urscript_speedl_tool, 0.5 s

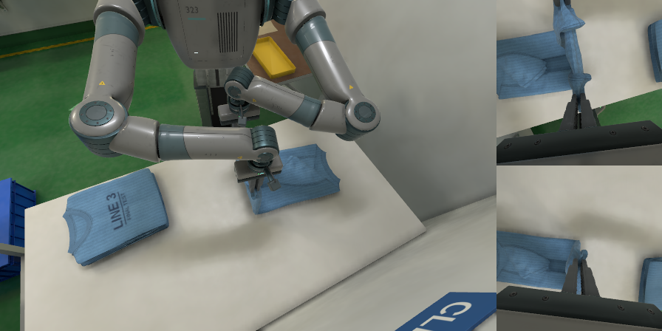R 53 696 303, 0 100 0, -96 0 -26, 8. L -5 696 505, -1 100 0, -96 -1 -26, 8. Base. Camera 921, 4 87 49, 100 -5 0

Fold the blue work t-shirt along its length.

speedl(in_tool([0.002, -0.022, -0.019, 0.00, 0.00, 0.00]), a=5) # right
rq_move(242) # right
speedl(in_tool([0.000, -0.024, -0.020, 0.00, 0.00, 0.00]), a=5) # left
rq_move(243) # left
set_base([0.000, 0.000, 0.000])
